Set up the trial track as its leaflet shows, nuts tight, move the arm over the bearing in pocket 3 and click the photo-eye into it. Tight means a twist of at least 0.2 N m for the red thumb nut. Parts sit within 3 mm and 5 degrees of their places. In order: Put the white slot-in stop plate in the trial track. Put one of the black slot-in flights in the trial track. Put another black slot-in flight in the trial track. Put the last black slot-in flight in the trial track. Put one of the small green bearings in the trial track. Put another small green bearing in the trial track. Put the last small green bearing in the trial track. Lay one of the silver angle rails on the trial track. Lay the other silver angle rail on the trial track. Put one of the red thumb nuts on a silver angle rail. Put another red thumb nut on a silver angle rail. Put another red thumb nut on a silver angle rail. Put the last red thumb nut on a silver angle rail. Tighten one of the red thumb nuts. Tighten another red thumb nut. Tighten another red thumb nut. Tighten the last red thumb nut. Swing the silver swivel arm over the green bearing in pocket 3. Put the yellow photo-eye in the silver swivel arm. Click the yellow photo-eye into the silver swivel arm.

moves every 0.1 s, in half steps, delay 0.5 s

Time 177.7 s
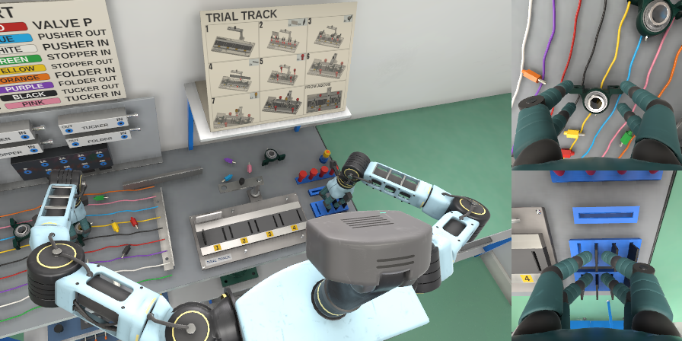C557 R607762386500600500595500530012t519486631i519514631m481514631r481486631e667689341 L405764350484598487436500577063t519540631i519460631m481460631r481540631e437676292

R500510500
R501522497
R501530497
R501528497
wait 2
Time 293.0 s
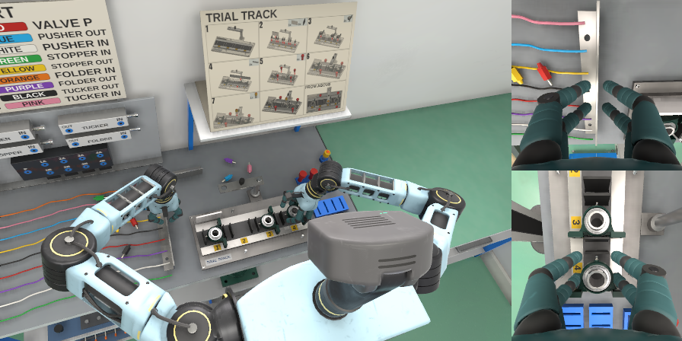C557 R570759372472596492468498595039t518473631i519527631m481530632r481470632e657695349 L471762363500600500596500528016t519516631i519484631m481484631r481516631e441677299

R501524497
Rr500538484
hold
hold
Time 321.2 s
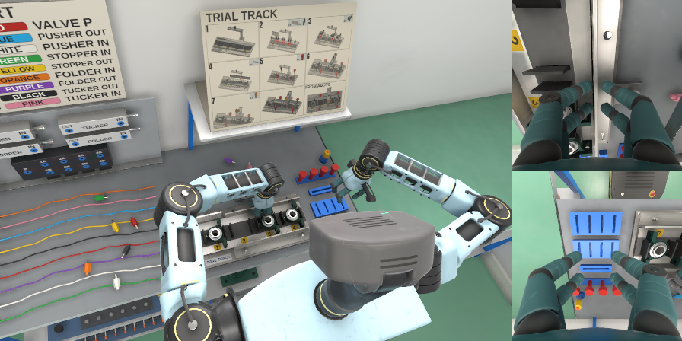C557 R612741383500600500405500468039t518472631i519527631m481528631r481472631e672679337 L544768378501600507470493595011t519514631i519486631m481486631r481514631e486684332

R429542577511500503500t500507498i500489497m500489497r500511497 L460422475
R420544583512500504500t500503500i500497500m500496500r500504500e429560564 L430424460498500501500
R416546585514500504500t500507497i500490496m500489496r500511496 L403438442496500501500
R418546584514500504500t500515494i500480491m500479490r500521490 L386450430
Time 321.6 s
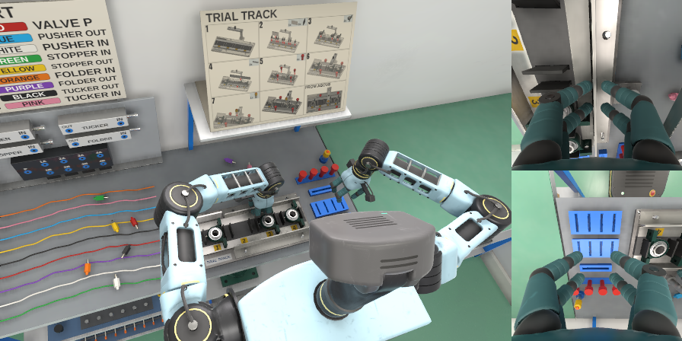C557 R610742385500600501405500468029t518478631i519523631m481523631r481477631e671681339 L544765378501600508470493595011t519514631i519486631m481486631r481514631e486683332

R422544581514500504500t500501500i500498500m500498500r500503500 L378454425494500500500
R432536569512500504500t500493503i500508504m500509504r500491504 L377458423
R446530554511500503500 L377458423492500501500
R465518535m500506502 L378458425
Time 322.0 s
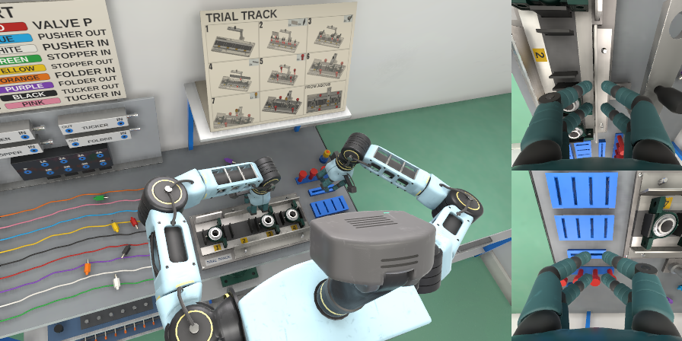C557 R597750400497600506405500468006t518489629i519511628m481510629r481490629e660691348 L533753372500600508470493595011t519514631i519486631m481486631r481514631e474675329

L375460423492500503500e411472397
Rr500499500 L375460423
L377460423492500503500
L380460424
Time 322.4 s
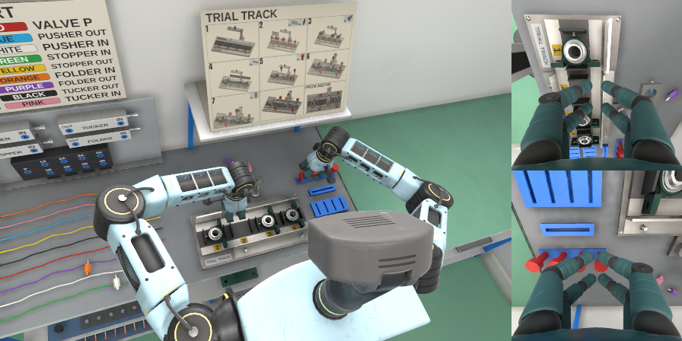C557 R587756410496599511405499468010t518486630i519513630m481513630r481488630e648697355 L516747362501600506470495595011t519514631i519486631m481486631r481514631e455670317

L386468429494500500500
L406496441494500500500
L436522458
L462528475
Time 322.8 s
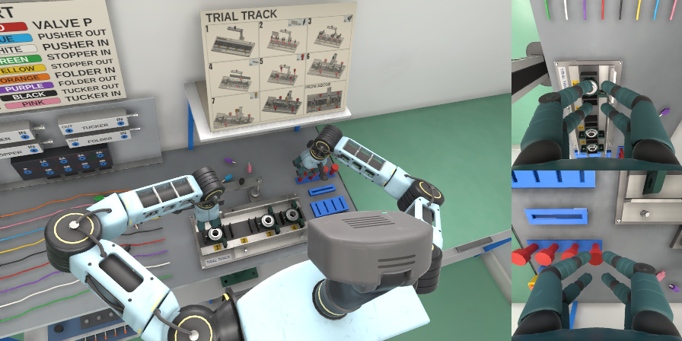C557 R585757413496599513405500468014t518485631i519515631m481515631r481485631e646699356 L496741350500600504470497595011t519514631i519486631m481486631r481514631e441666299

hold
hold
hold
hold
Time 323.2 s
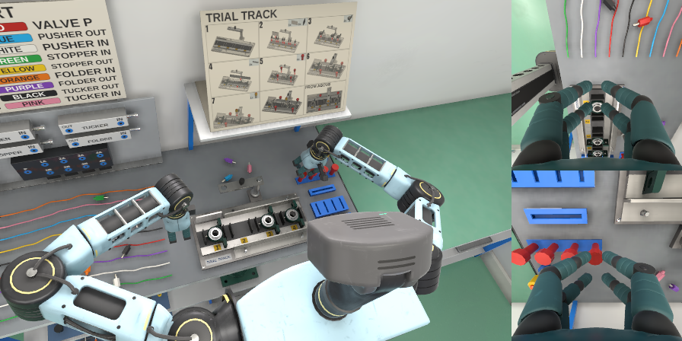C557 R585757413496599513405500468014t518485631i519515631m481515631r481485631e646699356 L480739340501600501470499595011t519514631i519486631m481486631r481514631e434667281

R503506497
R504512499500502500500 L501500497
R504514499
R502514499
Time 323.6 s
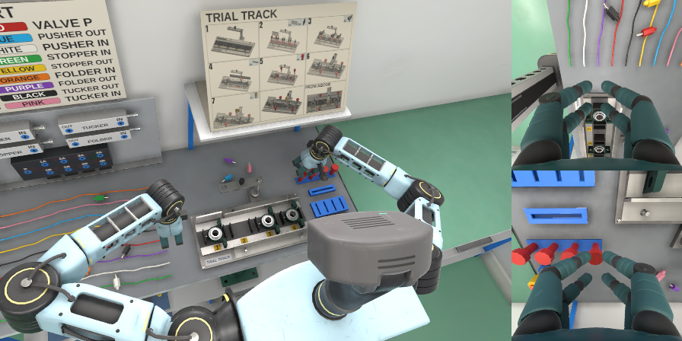C557 R585757413496599513405500468014t518485631i519515631m481515631r481485631e646699356 L478741339500600500470500595011t519514631i519486631m481486631r481514631e433668279

R501516497
R501520497
R501526497
R501526497
R501520497
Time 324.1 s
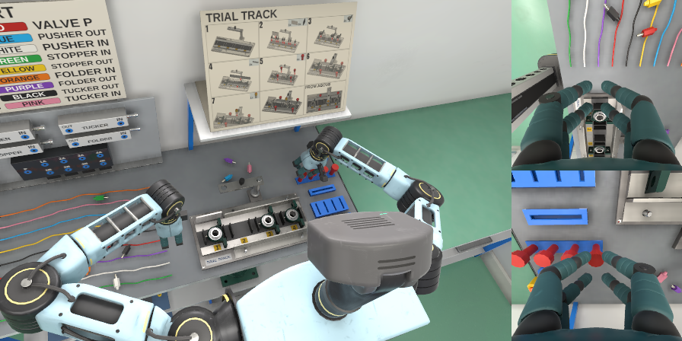C557 R585759413496599513405500469014t518485631i519515631m481515631r481485631e646699356 L479741339500600500470500595011t519514631i519486631m481486631r481514631e433668279

hold
R499502498
hold
hold
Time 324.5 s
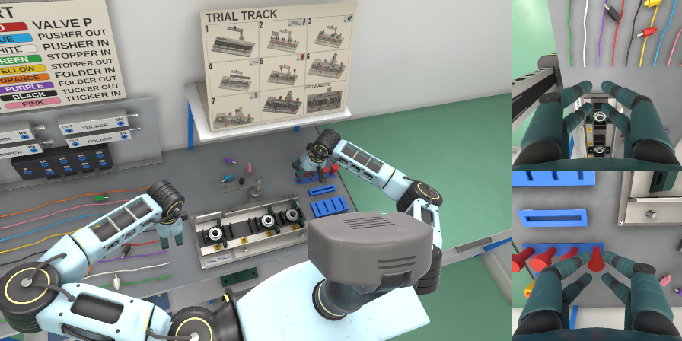C557 R585763413496599513405500469014t518485631i519515631m481515631r481485631e645700356 L479741339500600500470500595011t519514631i519486631m481486631r481514631e433668279

Rt500504500i500496500m500495500r500505500
hold
Rt500504500i500495500m500495500r500505500
Rt500504500i500495500m500495500r500505500
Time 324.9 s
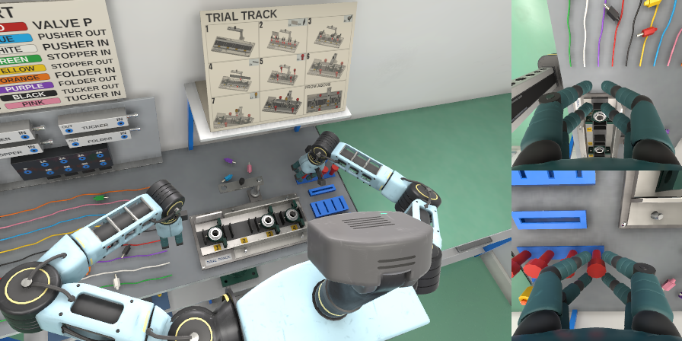C557 R585765413496599513405500469014t518485631i519515631m481515631r481485631e645701356 L479741339500600500470500595011t519514631i519486631m481486631r481514631e433668279

Rt500504500i500495500m500495500r500505500
Rt500499500i500501500m500495500r500505500
Rt500505498i500492497m500492497r500508497
Rt500517491i500475486m500476486r500524486
Rt500525485i500464475m500466474r500534474
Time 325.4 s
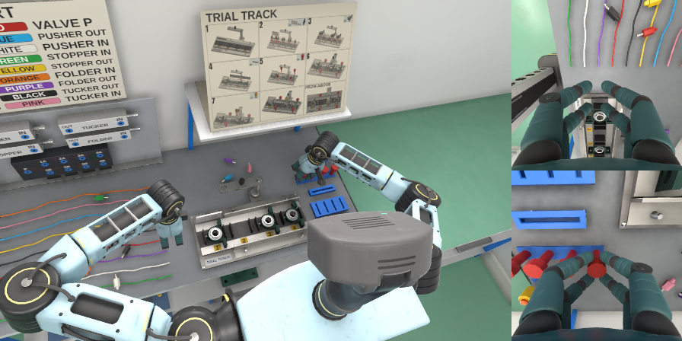C557 R585765413496599513405500469006t518489631i519511631m481511631r481490631e645701356 L479741339500600500470500595011t519514631i519486631m481486631r481514631e434668279

Rt500521487i500468477r500533475
R501490497t500520488m500468476r500532476
R501476497m500469477
R490464489502498499500
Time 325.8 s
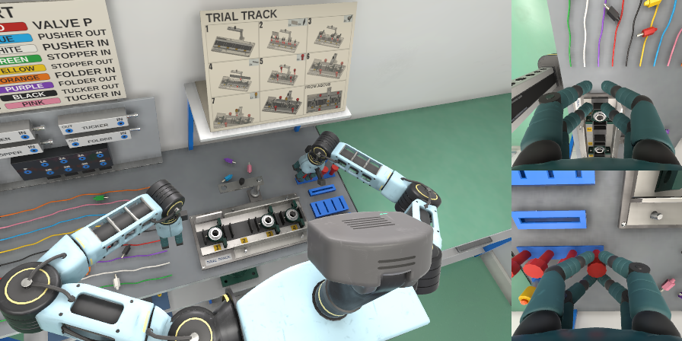C557 R585765413496599513405500469000t519494630i519506630m481506631r481494631e645701356 L479741339500600500470500595011t519514631i519486631m481486631r481514631e433668279

R469458470503494497500
R447460448506492494500
R425466428508488491500t499517490i500473481m500472480r500529480
R411474416509486489500t499519489i500469478m500469477r500532477
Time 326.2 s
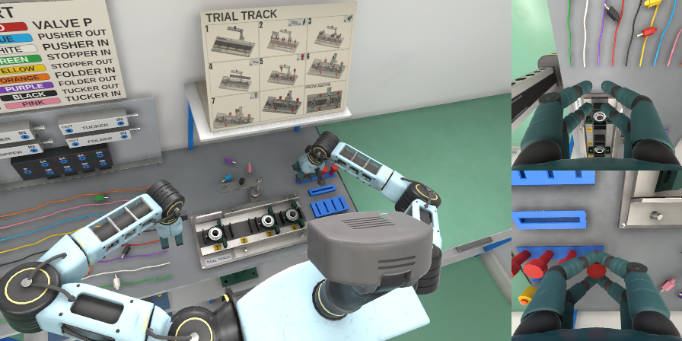C557 R585764413496599513405500469000t519495629i519505629m481505630r481495630e645701356 L479741339500600500470500595011t519514631i519486631m481486631r481514631e434668279

R405478410508484487500t499522487i500466474m500466473r500535473
R402482408508484487500t500523486i500465472m500464471r500536471
R402482408508486487500t500518489i500471479m500470478r500530478
R399488411509494484500t500516491i500474483m500474482r500527482
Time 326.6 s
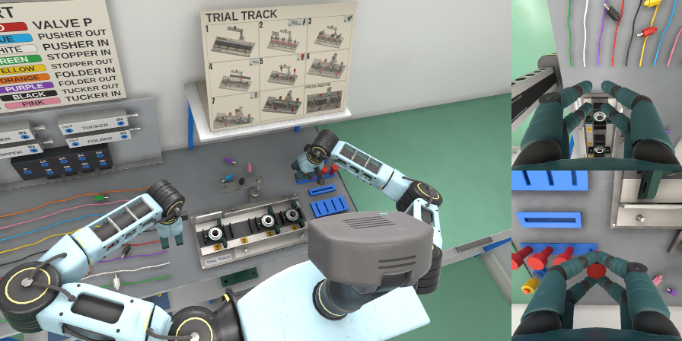C557 R580758408497599515406503466000t519495629i519505629m481505630r481495630e644700356 L479741339500600500470500595011t519514631i519486631m481486631r481514631e433668279

R394498422513506481500
R386504435510516486500
R380502449498518501500
R377498461486516515500t499518489i500471479m500470478r500530478
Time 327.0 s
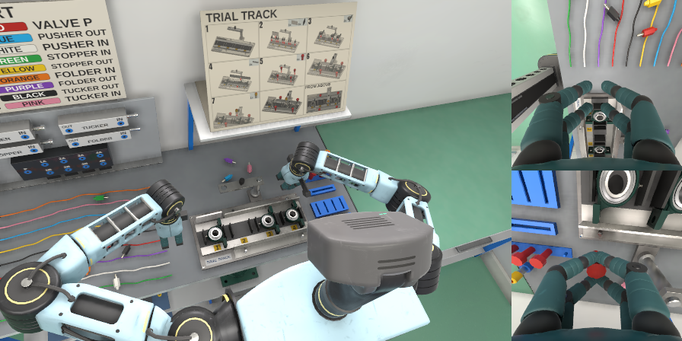C557 R565754394503598520409511459000t519495629i519505629m481505630r481495630e635703359 L478741339500600500470500595011t519514631i519486631m481486631r481514631e434668279

R380492468477512527500t499521488i500468476m500467475r500533475
R396500473475510527500t499523486i500465472m500464471r500536471
R419514478478506524500t500523485
R449520485485504518500
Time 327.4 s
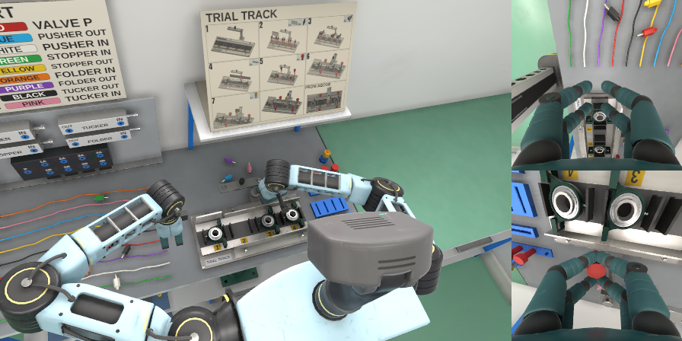C557 R548754382512596525410521463000t519495629i519505630m481505630r481495630e615707361 L478741339500600500470500595011t519514631i519486631m481486631r481514631e434668279

R475516494
hold
Rt499520487i500467475m500467474r500533474
R502500499t499515491i500474483m500474482r500527482
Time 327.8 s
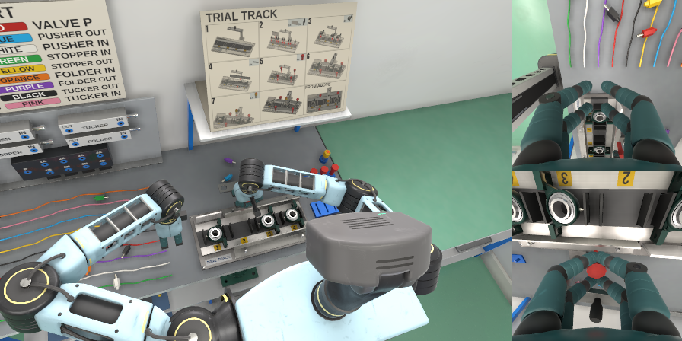C557 R527755376502599512405506468000t519495629i519505630m481505630r481495630e602709359 L478741339500600500470500595011t519514631i519486631m481486631r481514631e434668279

hold
hold
R499504498
R499506498
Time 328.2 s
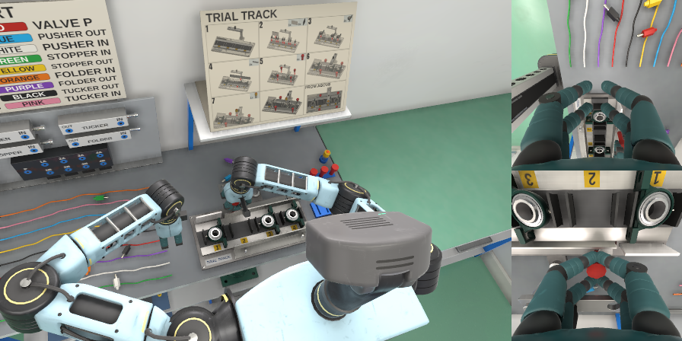C557 R524757375498600508405500469000t519495629i519505630m481505630r481495630e600710358 L478741339500600500470500595011t519514631i519486631m481486631r481514631e434668279

R499510498
R499508498
R502508499
R502508499
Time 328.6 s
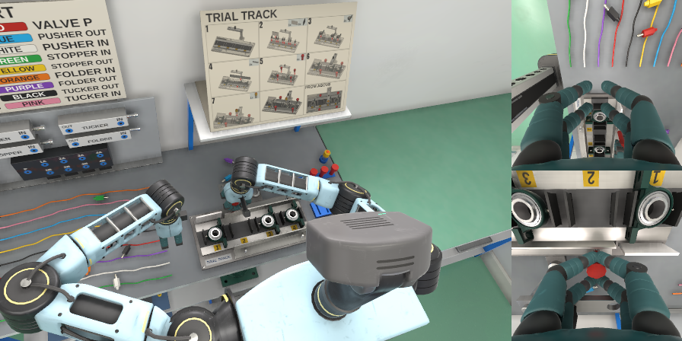C557 R523757375497600508405500469000t519495629i519505630m481505630r481495630e600710358 L478741339500600500470500595011t519514631i519486631m481486631r481514631e433668279

R504508499
R504508499
R504510499
R506512498
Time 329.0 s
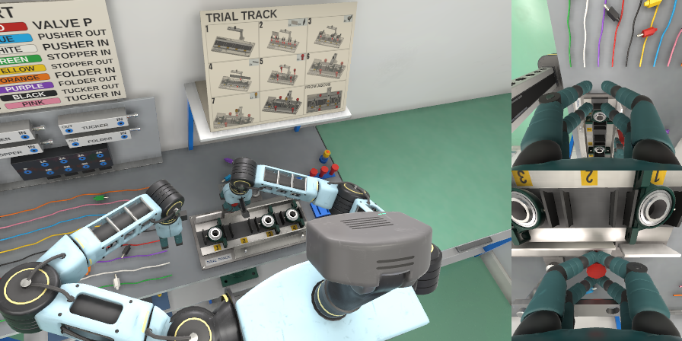C557 R523758375497600509405500469000t519495629i519505630m481505630r481495630e600710357 L478741339500600500470500595011t519514631i519486631m481486631r481514631e433668279

R506510498
hold
hold
Rt500518489i500471479m500470478r500530478
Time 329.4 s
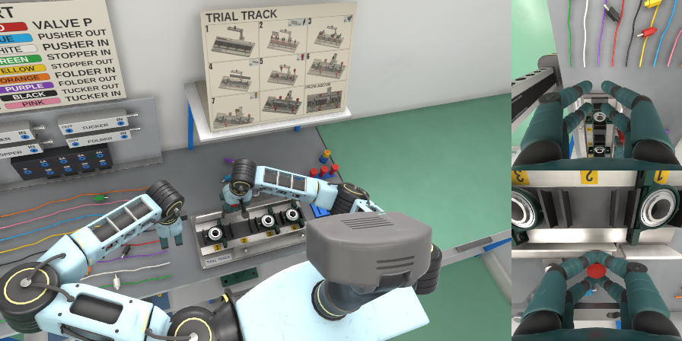C557 R523760375497600509405500469000t519495629i519505630m481505630r481495630e600711357 L478741339500600500470500595011t519514631i519486631m481486631r481514631e433668279

Rt500517490i500472481m500472480r500529480
Rt500519489i500469478m500469477r500532477
Rt499522487i500466474m500466473r500535473
Rt499523485i500465472m500465471r500536470
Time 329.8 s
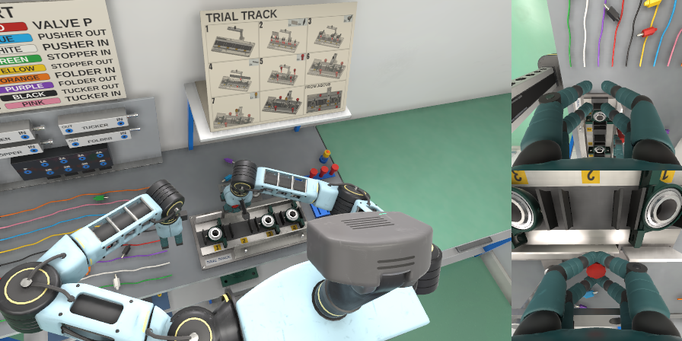C557 R524761375497600509405500469000t519495629i519505630m481505630r481495630e601711357 L478741339500600500470500595011t519514631i519486631m481486631r481514631e433668279

Rt499520488i500468476m500468475r500533475
Rt500509495i500483489m500483489r500518488
Rt500495501i500502499m500503499r500498499
Rt500490502i500510501m500510501r500490501
hold
R502500499t499493502i500509502m500508502r500491502
Rm500504501r500494501
Rt500499500i500502500r500497500
Rr500500499
Rt500501500r500501500
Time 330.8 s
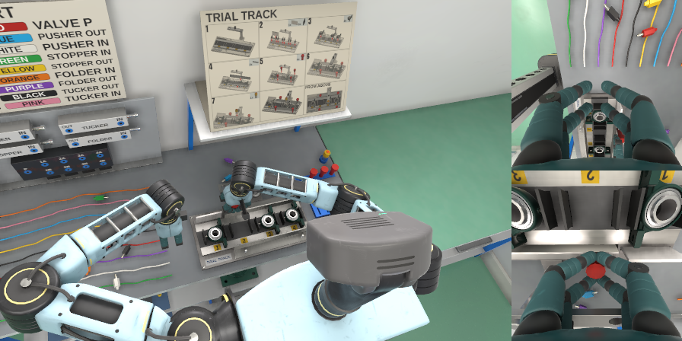C557 R523761375497600508405500469008t519487630i519511630m481511630r481489630e600711357 L478741339500600500470500595011t519514631i519486631m481486631r481514631e433668279

hold
hold
Ri500500501
hold
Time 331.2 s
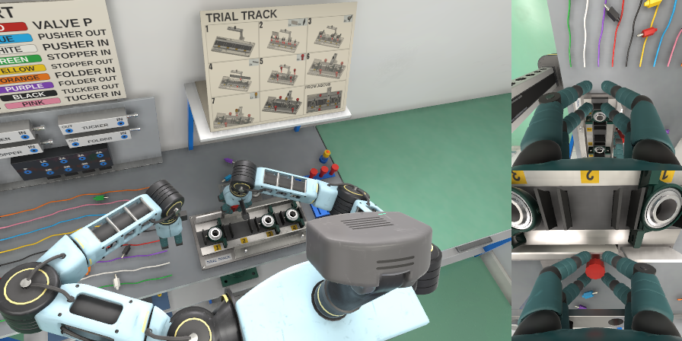C557 R523761375497600509405500469014t518485631i519516631m481515631r481485631e600711357 L478741339500600500470500595011t519514631i519486631m481486631r481514631e433668279

hold
hold
R504498499
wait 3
R504478499
R508458499
R534450506505498503500
R564458515511496503500
R598478522518494503500
R623498528520492504500e628492504
R637512532520492502500
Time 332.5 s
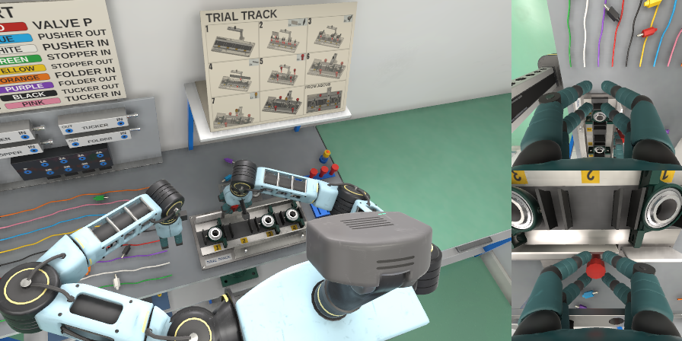C557 R524759376497600509405500469014t518485631i519516631m481515631r481485631e601711358 L478741339500600500470500595011t519514631i519486631m481486631r481514631e433668279

R643520537514494497500
R640522546496500487500
R633522557477506476500
R625516572471508476500
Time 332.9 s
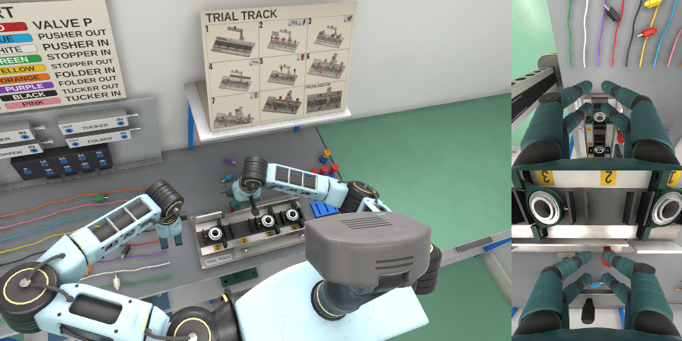C557 R536754379494598517406500466014t518485631i519516631m481515631r481485631e615710359 L478741339501600500470500595011t519514631i519486631m481486631r481514631e433668279

R620510582475508483500
R616502588488506496500
R616496590498504507500
R614492590506504513500
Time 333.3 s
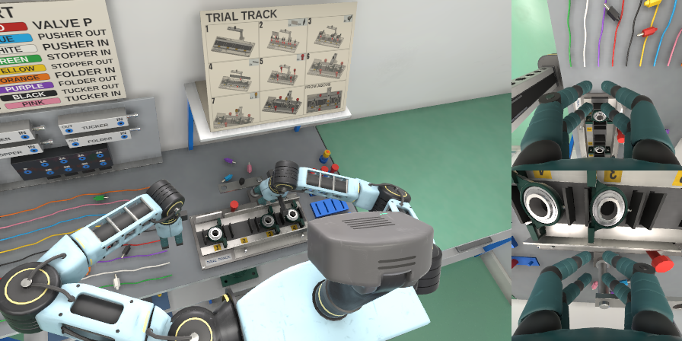C557 R556757385497598520407504464014t518485631i519516631m481515631r481485631e633707358 L479741339500600500470500595011t519514631i519486631m481486631r481514631e433668279

R611492587509502516500
R595492578511502513500
R578494565510500511500
R549494540
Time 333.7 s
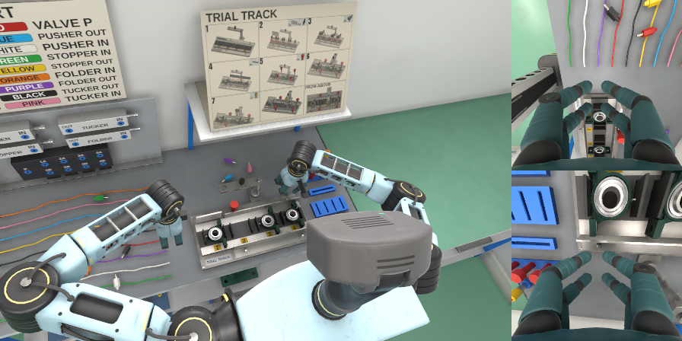C557 R577759400505600507406507467014t518485631i519516631m481515631r481485631e641702357 L478741339500600500470500595011t519514631i519486631m481486631r481514631e433668279

hold
R510498505
hold
hold
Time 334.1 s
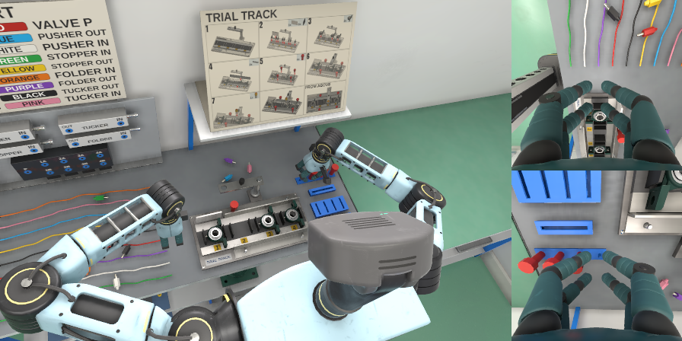C557 R593758414497599512405500469014t518485631i519516631m481515631r481485631e650698354 L479741339500600500470500595011t519514631i519486631m481486631r481514631e433668279

hold
hold
hold
R499498496
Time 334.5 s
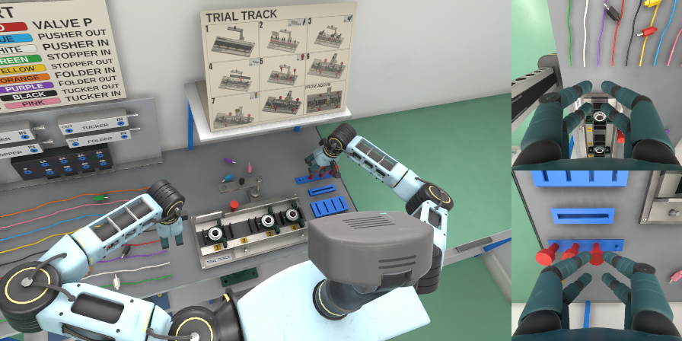C557 R596758417495599513405500468014t518485631i519516631m481515631r481485631e651698353 L479741339500600500470500595011t519514631i519486631m481486631r481514631e433668279

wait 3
R499506498500502500500
R497512497
R499522496
R499526496
R501530497
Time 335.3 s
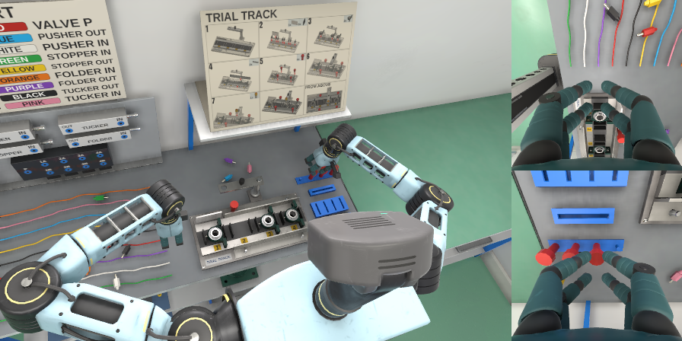C557 R596758416495599513405500468014t518485631i519516631m481515631r481485631e651698353 L479741339500600500470500595011t519514631i519486631m481486631r481514631e433668279

R499530498
R501522497
R501512497
hold
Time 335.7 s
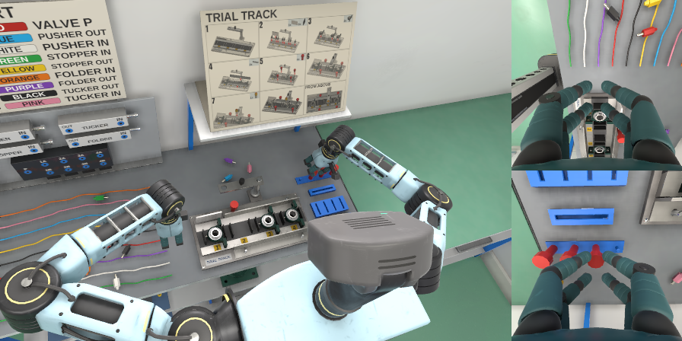C557 R595761416495599513405500469014t518485631i519516631m481515631r481485631e650699353 L479741339500600500470500595011t519514631i519486631m481486631r481514631e433668279

hold
hold
Rt500505500i500494500m500495500r500505500
hold
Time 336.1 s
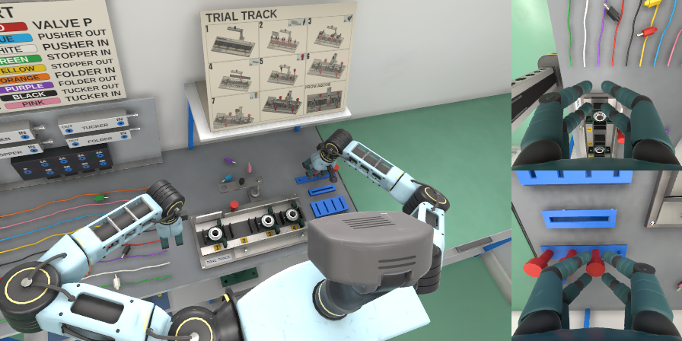C557 R595765416496599513405500469014t518485631i519516631m481515631r481485631e650700353 L479741339500600500470500595011t519514631i519486631m481486631r481514631e433668279

Rt500505500i500494500m500495500r500505500
Rt500505500i500494500m500495500r500505500
Rt500505500i500494500m500499500r500506500
Rt500505498i500492497m500492497r500508497
Rt500514492i500478487m500477487r500522487
Rt500523485i500466474m500464475r500534475
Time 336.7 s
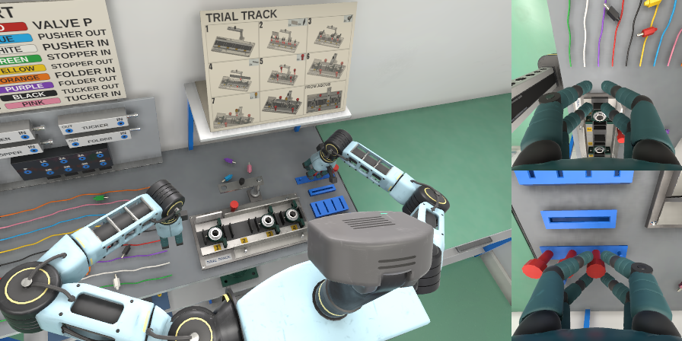C557 R595765416495599513405500469006t518489631i519511632m481512631r481488631e650700353 L479741339500600500470500595011t519514631i519486631m481486631r481514631e433668279

R499496498t500526482i500462468m500462470r500536470
R499484498i500463470m500464472r500535472
R496470495500498500500t499524484
R481456475499484498500
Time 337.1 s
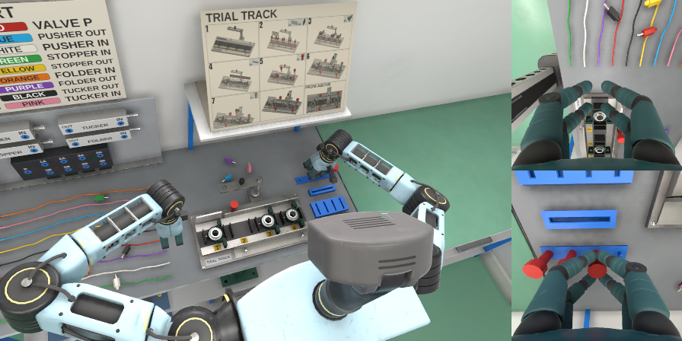C557 R595765416495599513405500469000t519493631i519507632m481509631r481493631e650700353 L479741339500600500470500595011t519514631i519486631m481486631r481514631e433668279

R463450451499466496500
R439452423496446495500t500524484
R423460403496432493500
R413466390496424493500
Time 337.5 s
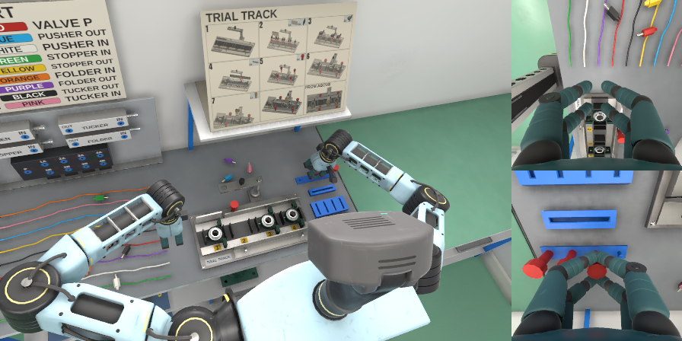C557 R595764416495599513405500469000t519496629i519505630m481505629r481495629e650699353 L479741339500600500470500595011t519514631i519486631m481486631r481514631e433668279

R410470387496420493500
R409472385494420496500e468504519
R409470385494420496500e460504524
R408470383495418497500
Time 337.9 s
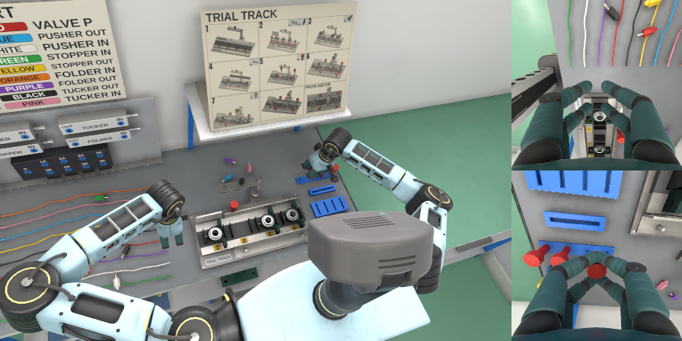C557 R587756406495599511415502447000t519496629i519505630m481505629r481495629e651698353 L479741339500600500470500595011t519514631i519486631m481486631r481514631e433668279

R408470383495418497500
R408472383495418497500
R407472386496418499500
R407472386496420501500
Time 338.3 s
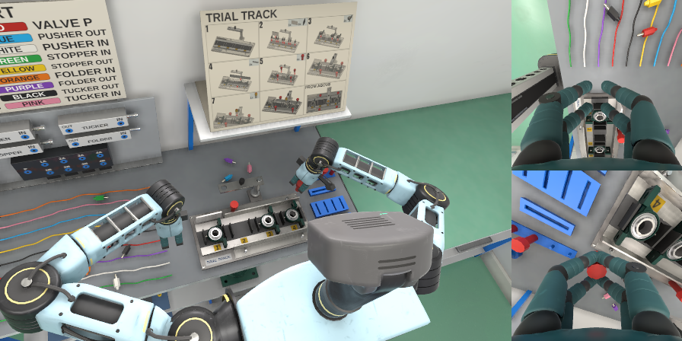C557 R575752391495600508441503420000t519496629i519505630m481505629r481495629e647699356 L479741339500600500470500595011t519514631i519486631m481486631r481514631e434668279

R410472387496420501500
R411480386496420501500
R415494389497424503500
R426524404497432503500
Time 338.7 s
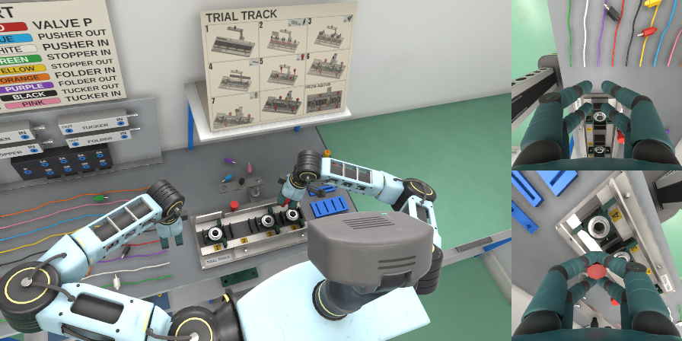C557 R558746370494600503487502401000t519496629i519505630m481505629r481495629e637701360 L478741339500600500470500595011t519514631i519486631m481486631r481514631e434668279

R441554423497446505500
R461572447497464503500
R479576469499480503500
R493556485
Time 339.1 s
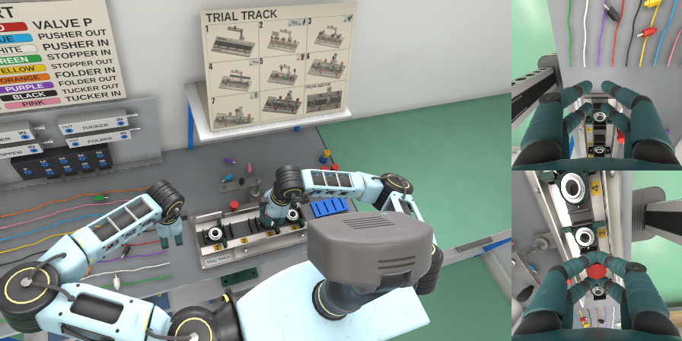C557 R543743352494600498531500405000t519496629i519505630m481505629r481495629e622702363 L478741339500600500470500595011t519514631i519486631m481486631r481514631e434668279

hold
hold
hold
hold
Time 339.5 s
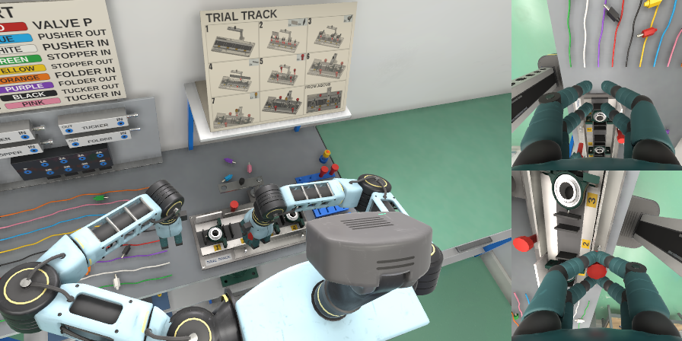C557 R535753342493600495553499416000t519496629i519505630m481505629r481495629e613707361 L478741339500600500470500595011t519514631i519486631m481486631r481514631e434668279

hold
hold
hold
R504500501
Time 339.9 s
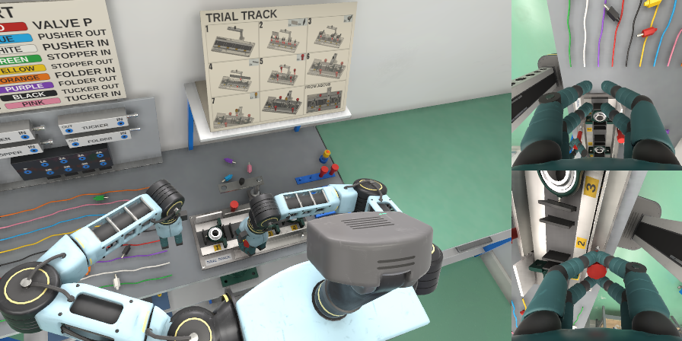C557 R535757341493600495554500416000t519496629i519505630m481505629r481495629e613708361 L478741339500600500470500595011t519514631i519486631m481486631r481514631e434668279

hold
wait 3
R503502497
R504506494
R506508494
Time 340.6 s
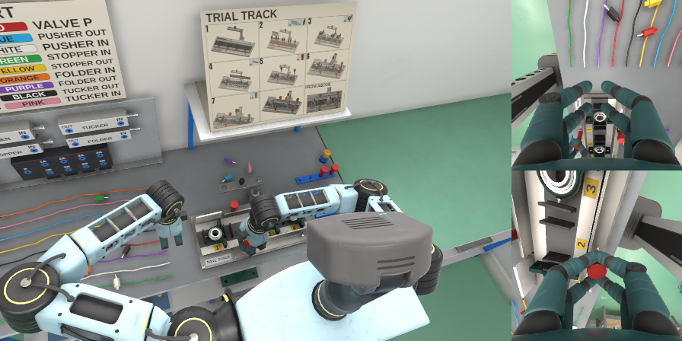C557 R535757341493600495554500416000t519496629i519505630m481505629r481495629e613708361 L478741339500600500470500595011t519514631i519486631m481486631r481514631e434668279

R505510496
R504508499
R502508499
R502508499
R502510499
R502512499
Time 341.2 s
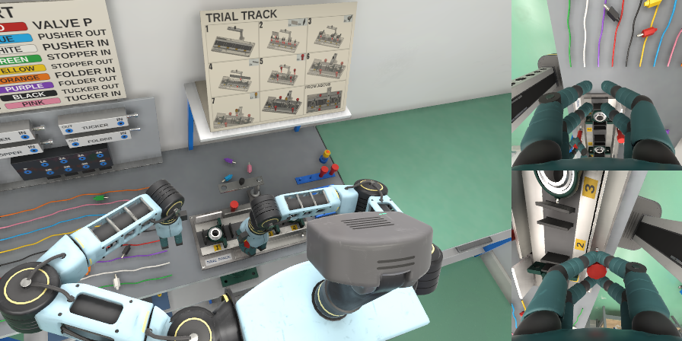C557 R535758341493600495554500416000t519496629i519505630m481505629r481495629e614708360 L478741339500600500470500595011t519514631i519486631m481486631r481514631e434668279

R503512501
R503510501
hold
hold
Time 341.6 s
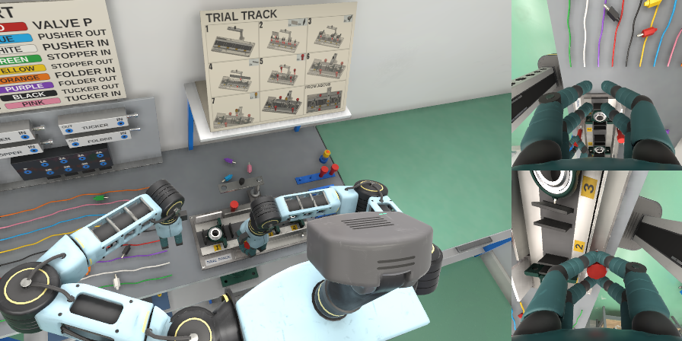C557 R535759341493600495554500416000t519496629i519505630m481505629r481495629e614709360 L478741339500600500470500595011t519514631i519486631m481486631r481514631e434668279

hold
Rt499522486i500466473m500467475r500533475
Rt499518489i500471479m500472481r500528481
Rt499521488i500467476m500469478r500531478
